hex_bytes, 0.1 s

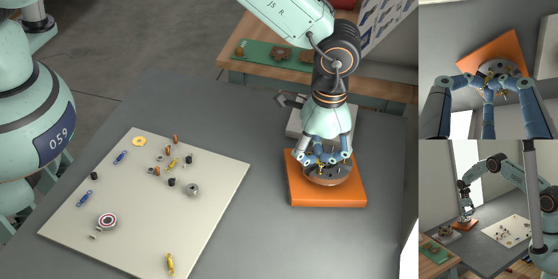R 214 640 654, 3 100 1, 86 -4 51, 6, tips 0 -16 133, 7 4 133, -7 4 133. Base. Camera 717, 0 67 74, 100 0 0

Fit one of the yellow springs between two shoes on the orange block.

800801810800800800FFF800800800800800800800800800800800800
